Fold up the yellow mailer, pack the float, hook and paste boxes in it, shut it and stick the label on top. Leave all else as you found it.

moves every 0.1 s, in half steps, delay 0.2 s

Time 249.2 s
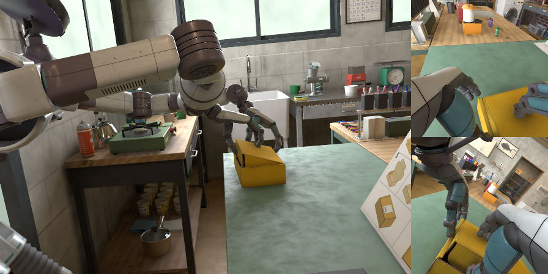C513 R531589579523597501597477502066t522514653i529599654m506602654e497499471 L548597598482584449402479500091t522498653i530387655m505386655e422552653

R501510506500500512500 L503532491t496486501
R501510506500500514500e500498498 L501528494t496487501i500498500m500499500
R501510506501500516500e500498498 L502516498t496488501m500498500
R501508506501498518500t500508499i500496500m500495499e501504496 L501502504
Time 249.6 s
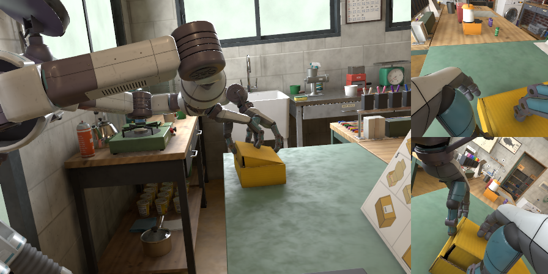C513 R530590579517598500598483501067t522515653i529600654m506604655e497500471 L548597598482584449402479501091t522498653i530386655m505386655e422551653

R501512504499498518500t500510499i501495500m500494499e503514493 L500488512
R500510502499500518500t500510499e503512491 L501476518t499492501
R500508502501500518500t500509500e503512491 L499468531t501503500
R500510502501500518500t500507500i500496500m500497500e503514491 L492474540t502510500
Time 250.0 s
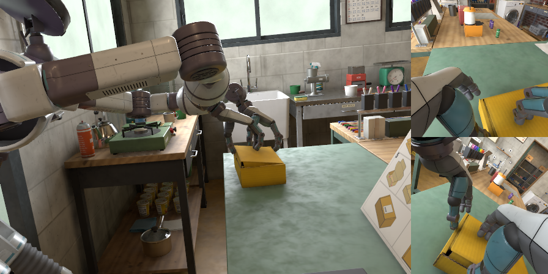C513 R530591579507600500600493501064t521516653i529600654m506602654e497500470 L548594600485585450402482499082t518487654i530385655m505385655e420550655

R502508502501500516500m500498501e501508496 L492476548t502511499
R502506502499500516500t500498500i500499500m500500501e501508496 L492478548t502507499
R502506502499500516500t500495500i500501500 L491480546
R502508500500498514500t500494500i501503500m500502500 L493482544
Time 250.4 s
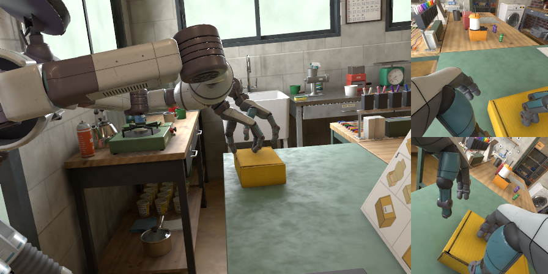C513 R529591580498600500600502501055t521523653i529598655m506599654e497501469 L547589608486585450401483499092t520497654i530385655m505385655e417548657

L496486527t500501500
Rt500497500
Ri500503500
hold
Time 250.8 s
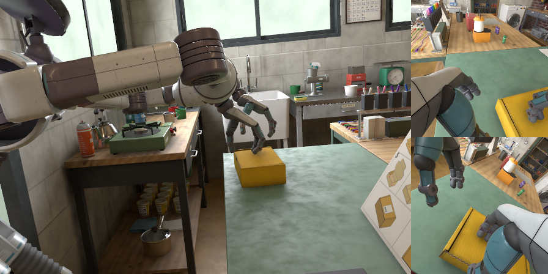C513 R529592580491600500600509502063t521517653i530599654m506600654e498503468 L545585616486585450401483499094t521499653i530385655m505385655e415546659

R502502500500500500500 L500502502
Ri500503501 L500500502
hold
hold
hold
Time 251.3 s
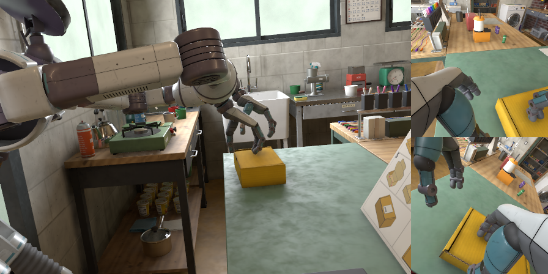C513 R529592580491600501600509502064t521516653i530600654m506600654e498503468 L546585616486585450401483499094t521500653i530385655m505385655e415546659

R500502502498500502500 L502492500
R498502502 L502482500
R498502502498502502500 L502484500
L500496500
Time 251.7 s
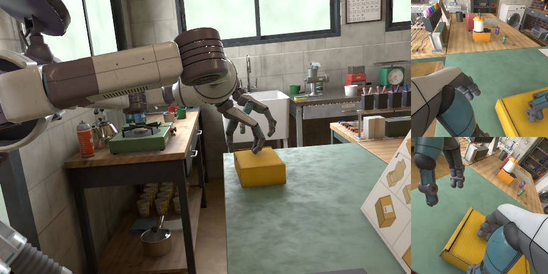C513 R529591580490600500599510502065t521516653i530601655m506601654e498503468 L546583616486585450401483498094t521500653i530385655m505385655e415545659

Ri501501499
R500504500
hold
R500506500
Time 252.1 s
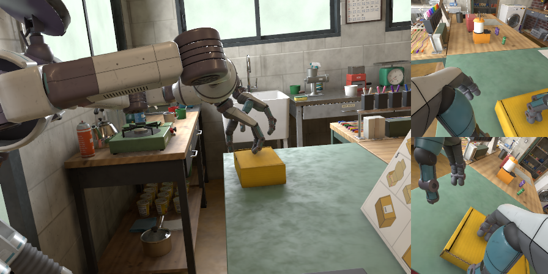C513 R529592580490599500599510501065t521516653i530602654m506601654e498503468 L546583616486585450401483498094t521500653i530385655m505385655e415545659

R500510502i500499500
R500512502
Ri500499501
R500514500
hold
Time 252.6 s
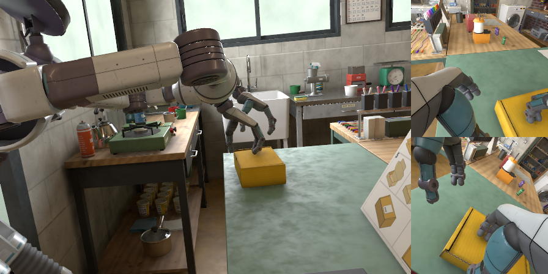C513 R529592580491600500600509501065t521516653i530601654m506600654e498503468 L546583616486585450401483499094t521500653i530385655m505385655e415545659

R498516500499498504500i500500501
hold
hold
R498492500
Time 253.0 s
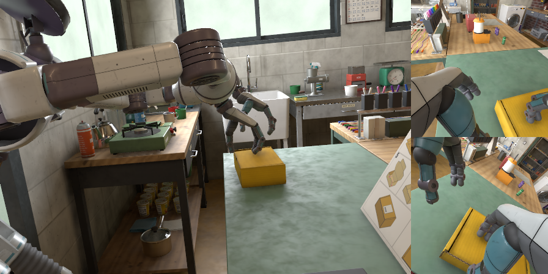C513 R529592580491600501600509502065t521516653i530600655m506601654e498503468 L545583616486585450401483498094t521500653i530385655m505385655e415545659

R500468500
R502446502e497472494
R500442500i500500499e496466499
R498464500
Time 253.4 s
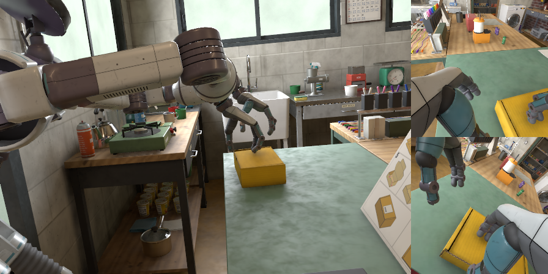C513 R529588580490599500599510502065t521516653i530600655m506601654e497501467 L546583616486585450402483499094t521500653i530385655m505385655e415545660

R500488500
hold
hold
hold
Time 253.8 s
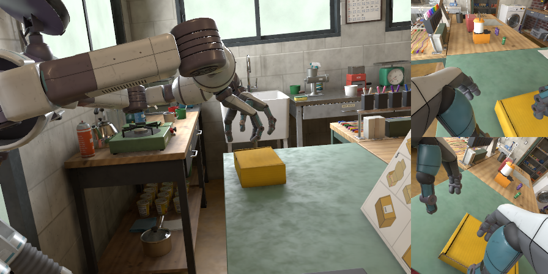C513 R528581580489599500599511502065t521516653i530600654m506601654e497498467 L545583616486585450401483498094t521500653i530385655m505385655e415545659

hold
R498498500
R496496499
R496496499
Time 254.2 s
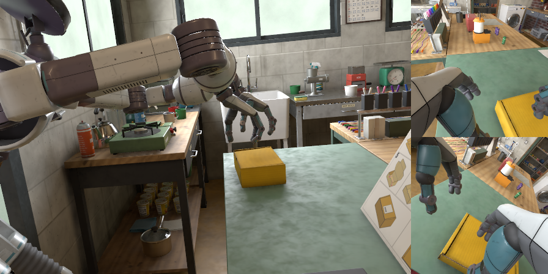C513 R529581580489599500599511502065t521516653i530600654m506601654e497498467 L546583616486585450401483499094t521500653i530385655m505385655e415545659

R498496498
hold
hold
hold
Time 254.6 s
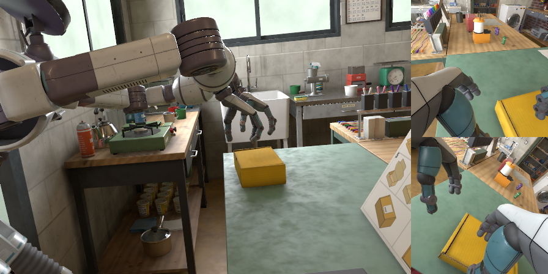C513 R528581579489599500599511502065t521516653i530600654m506601654e497497467 L546583616486585450401483499094t521500653i530385655m505385655e415545659

Rt500499500i499501500m500499500
Rt500493501i498509502m500488496
Rt500483501i495519501m501464475
Rt500476499i493520499m502458453
Rt501483499i494517497m503472449
Rt501488498i497511498m502490471
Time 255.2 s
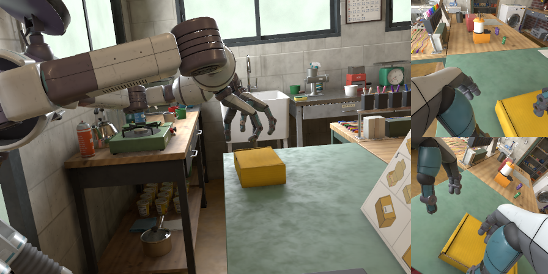C513 R528580579489599500599511502071t521503654i526616656m506572637e497497467 L546583616486585450401483499094t521500653i530385655m505385655e415545659

Rm501497490
Rt500497499m500500495
hold
R499502482496494501500t499503501i499497501m500501497
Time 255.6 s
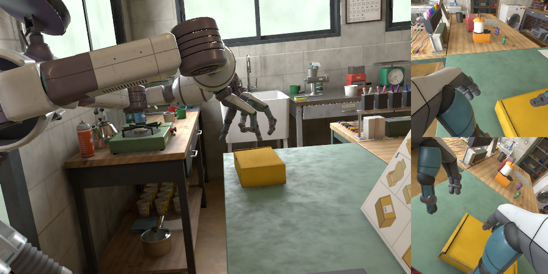C513 R528580579489599500599511502083t522488652i522628653m509554598e497497467 L546583616486585450401483499094t521500653i530385655m505385655e415545659

R500502449488484500500t499507501i499494501
R502502425484476499500t500510501i500491501e501480443
R502502416482472501500t500510500i500491500e496474438
R502504416482470501500t500510500i500495498
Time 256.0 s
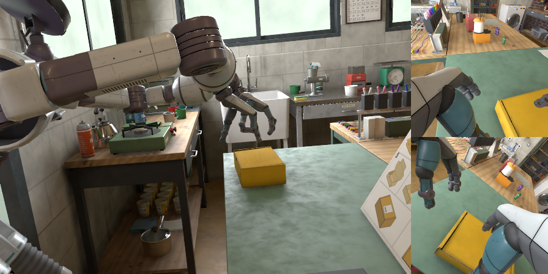C513 R528581575489599495599511507079t521490653i521623655m509555593e497497463 L546583616486585449401483499094t521500653i530385655m505385655e415545659

R503502418482470501500t500510500i500497498
R501506419480470501500t500511500i500496499e494486438
R503506418480470499500t500511500i500493500e491480447
R503504418480470499500t500511500i500490500e489478445
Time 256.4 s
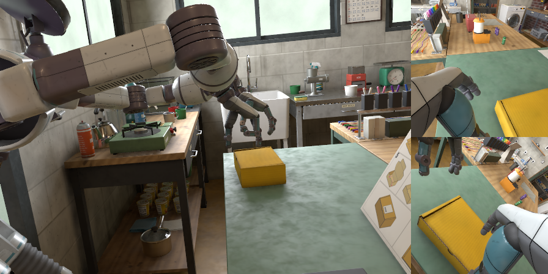C513 R528581554493597478595513529058t522505653i521612655m509555593e496492446 L546583616486585450401483498094t521500653i530385655m505385655e415545659

R501504419480470501500t500510500i500490500
R501502419478470502500t500510500i500490500
R500504417478470500500t500509500i500490500e487488443
R500506417480470499500t500509500i501489500e483482446
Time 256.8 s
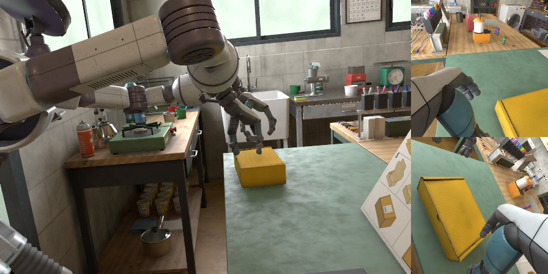C513 R529582536500593463586518547038t521519653i521600655m509555593e494488433 L546583616486585450401483499094t521500653i530385655m505385655e415545660

R501506419480470501500t500499500i500497500e481480444
R498506417480470501500t500504499i500494499m500500498
R501502419480470499500t500499500i500498500m500500499
R500504417480470499500t500503500i501496500e476488443
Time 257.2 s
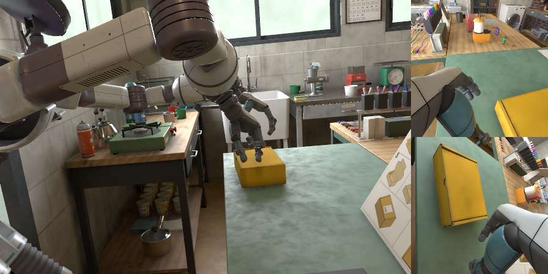C513 R529583520509587452575525561026t521526653i522590655m509555593e491485424 L546583616486585450402483499094t521500653i530385655m505385655e415545659

R498506417480470501500t500503500m500500501e474488443
R498504417480472501500i500497500e472488440
R498506417480472501500t501511498i501489498m500500498e472496442
R500506415480472499500t500501500i500499500m500500501e468508430
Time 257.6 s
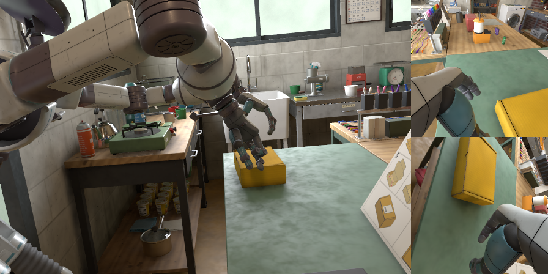C513 R530584499523578442558536573021t522529653i523586655m509554592e484483407 L546583616486585450401483499094t521500653i530385655m505385655e415545660

R500506417482472499500t500504499i500496499m499500500e467528424
R496508415482474501500t499496501i499505501m500500501e463526425
R495504418482474501500e462534427
R491508420482474499500e457538424
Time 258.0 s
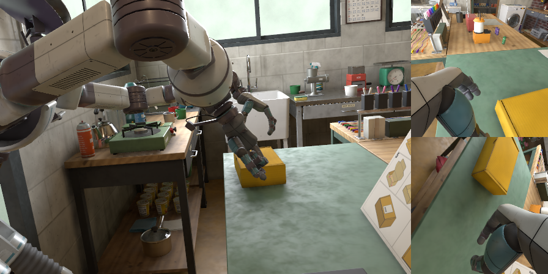C513 R530585481536570438542546578014t522534652i523581654m508554592e477486392 L546583616486585449401483498094t521500653i530385655m505385655e415545660

R489508423482474499500e454530429
R485510423480474499500e452536431
R486506425480472499500e448540434
R485510423480472499500e442546431
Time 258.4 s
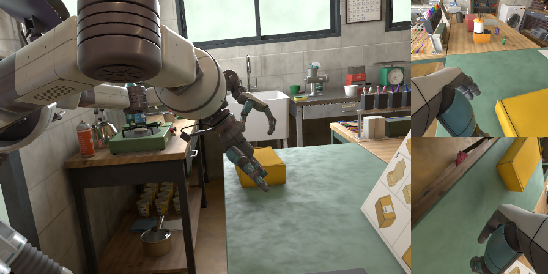C513 R529586464549561438527557578019t521531653i523585655m509554593e467494376 L546583616486585450402483499094t521500653i530385655m505385655e415545660

R485510423479472497500e439542435
R485508423479472497500
R485508423480472499500e427532437
R483510424480470499500e421542438
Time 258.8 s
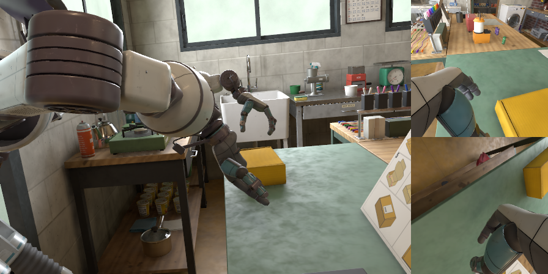C513 R527587450561553441514567573019t521531653i523585655m509554593e457502365 L546583616486585450402483499094t521500653i530385655m505385655e415545659

R485508421479470497500
R485508421479470497500
R485510421478470500500e409538454
R487508421478470500500
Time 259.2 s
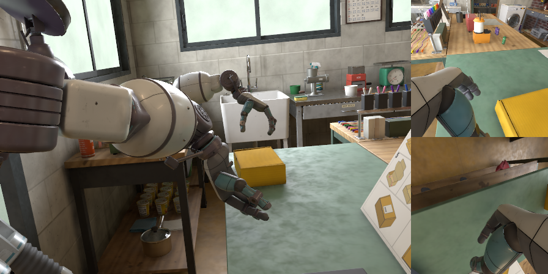C513 R524588434574544449499577564019t521531653i523585655m509554593e440509351 L546583616486585449401483498094t521500653i530385655m505385655e415545659

R487508421477470498500
R487506421479470497500
R485508421480470499500
R485506421479470497500
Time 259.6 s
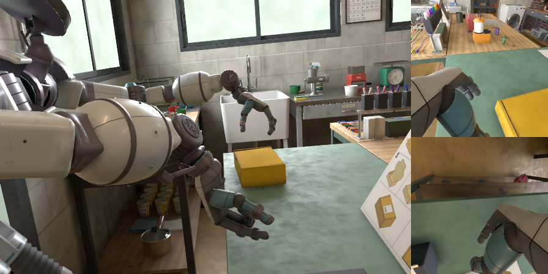C513 R521590417585536460487586549019t521531653i523585655m509554593e419517341 L546583616486585449401483499094t521500653i530385655m505385655e415545659

R487508421479470497500
R487508419480472499500e405522487
R487506419480472499500e408524493
R487506421479472497500
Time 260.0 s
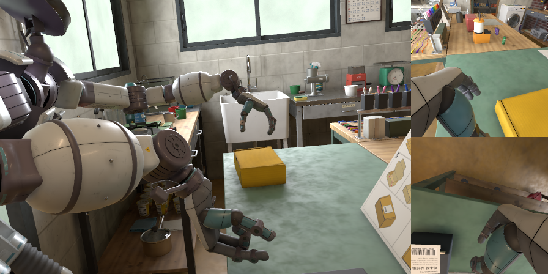C513 R519591401592530476479592532019t521531653i523585655m509554593e398522336 L546583616486585449401483499094t521500653i530385655m505385655e415545659

R489506421479472497500
R487508421480472499500e427502500
R489508421482474499500e433498501
R492506437486480498500e452496502
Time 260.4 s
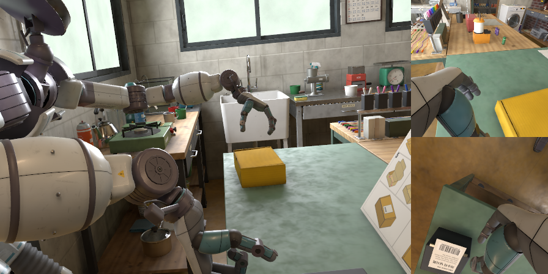C513 R516592384596526491475596513019t521531653i523585655m509554593e379525335 L546583616486585450401483499094t521500653i530385655m505385655e415545659

R495502468
R499500494
hold
hold
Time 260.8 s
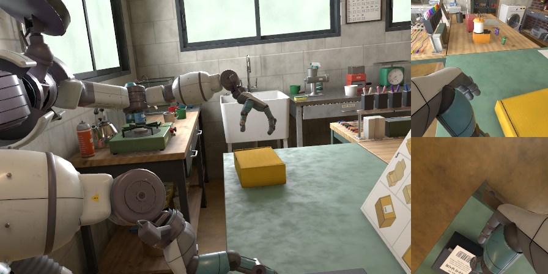C513 R514594372597525503475597500019t521531653i523585655m509554593e369525335 L546583616486585450401483498094t521500653i530385655m505385655e415545659

hold
hold
R500502500
hold
hold
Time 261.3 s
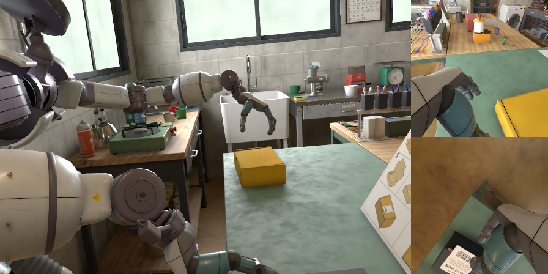C513 R514593372597525502475597500019t521531653i523585655m509554593e369525335 L546583616486585450401483499094t521500653i530385655m505385655e415545659

hold
R515500493t500504500i500497500
R528502487t500503500i500498500
R537506490t501507499i501494499m500500497
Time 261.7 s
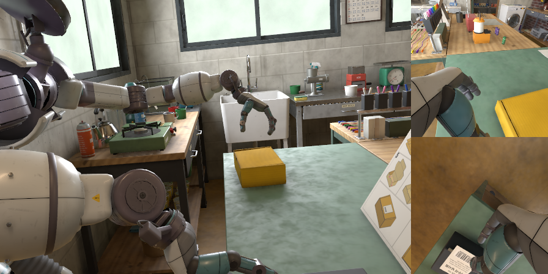C513 R515594372597525502475597500018t521531653i523584655m509554593e370525335 L546583616486585450401483499094t521500653i530385655m505385655e415545659

R536510498t500502500i500498500m500500501
R533510501m500500501e536504500
R527506502t500501500i500498500m500500501
R516502499t500499500i500499500m500500501
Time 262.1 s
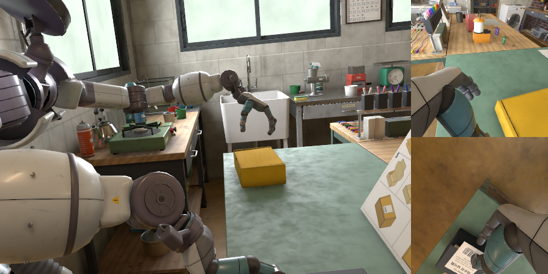C513 R522595371597525502475597500011t522536653i523581654m509554592e376523335 L546583616486585450401483499094t521500653i530385655m505385655e415545659

hold
R498500500t500503499i500497499m500500499
Rt500501500i500499500m499500500
Rt499503501i500497501
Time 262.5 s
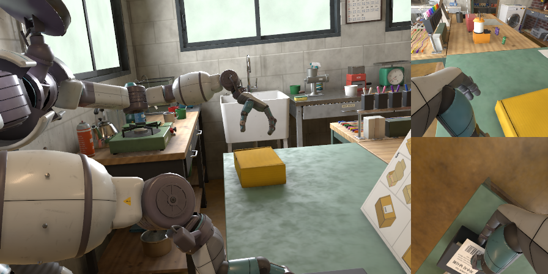C513 R525596371597525502475597500011t522536653i523579654m509554593e380524335 L546583616486585450401483499094t521500653i530385655m505385655e415545659

Ri500498501
Rt500504500i501495500
Rt500506500i501494500
Rt500506500i500494500
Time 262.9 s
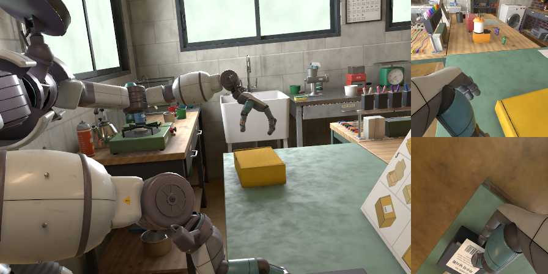C513 R525596371597525502475597500007t521538654i524576655m508554593e380524335 L546583616486585450401483499094t521500653i530385655m505385655e415545659

Rt500505500i500494500
Rt500505500i501494500m501500500
Rt500505500i501495500
Rt500505500
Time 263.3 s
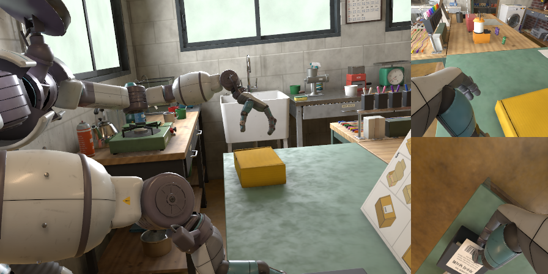C513 R525596371597525502475597500000t521546654i524568656m508554593e380524335 L546583616486585450401483499094t521500653i530385655m505385655e415545659

Rt500502499i500496499
Rt501505498i501493498m500500498
Rt501508497i502490497m500499496
Rt501509497
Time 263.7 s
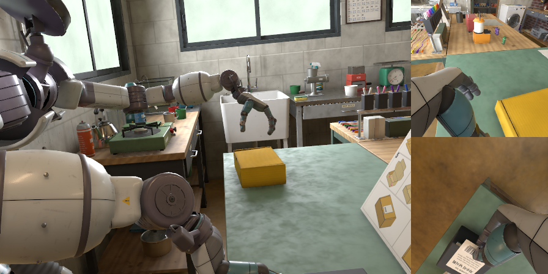C513 R525596371597525502475597500000t521547654i525565655m509554592e380524335 L546583616486585450401483499094t521500653i530385655m505385655e415545659

Rt500511497i501491497m500500496
R498500498t501510497m500500496
R484498499m500500496
R469496499m500500496
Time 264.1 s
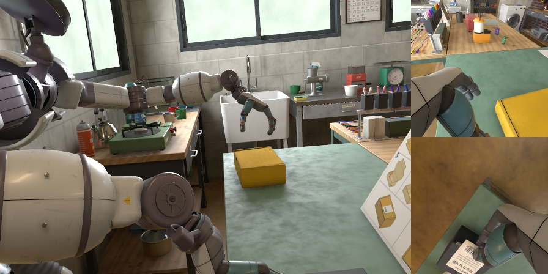C513 R525596371597525502475597500000t521548653i525564655m509554587e380524335 L546583616486585450401483498094t521500653i530385655m505385655e415545659

R455494499t501510497m500500496
R457490499m500500496
R461492498e456506503
R465490500t501509497m500501498e460506505
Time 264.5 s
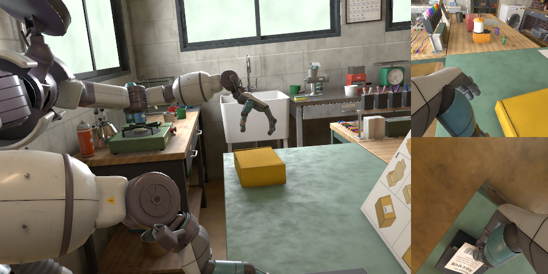C513 R517594371597525502475597500000t521548653i525564655m509554582e372524335 L546583616486585449401483499094t521500653i530385655m505385655e415545659

R470478501e460504505
R474464500m500502498e460504505
R475456498e466502506
R480450499e468502505
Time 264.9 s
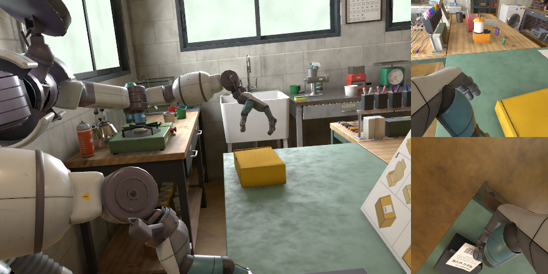C513 R511591371597525502475597499000t521548653i525564655m509555580e365525335 L546583616486585450401483499094t521500653i530385655m505385655e415545660

R488444500e478500504
R496434501e484496501
R500430500e490496500
R500432500e494498499
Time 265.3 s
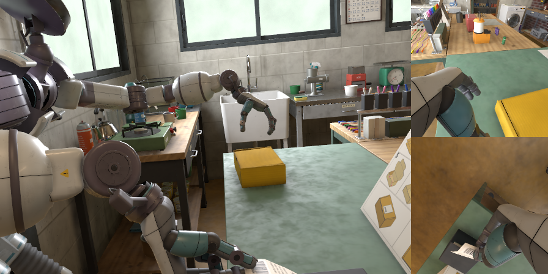C513 R507578371597526502474597500000t521548653i525564655m509556579e358525337 L546583616486585450401483499094t521500653i530385655m505385655e415545659

R500458500e498502500
hold
R502500500
hold
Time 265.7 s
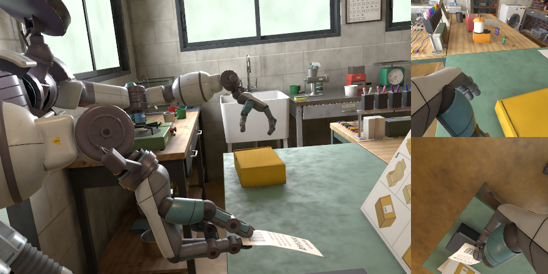C513 R507568371597526502474597500000t521548653i525564655m509556579e357525337 L546583616486585450401483499094t521500653i530385655m505385655e415545660

R501500508 L500500498502502500500t500499500i500501500m500501500
R507498543503500508500 L502498489504512497500t500496500i500504500m500505500
R516498583505498515500e575486488 L507496481505522493500t500492500i500507500m500508500
R521498604505498519500e595488488 L512498476505528491500t500490500i500510500m500510500
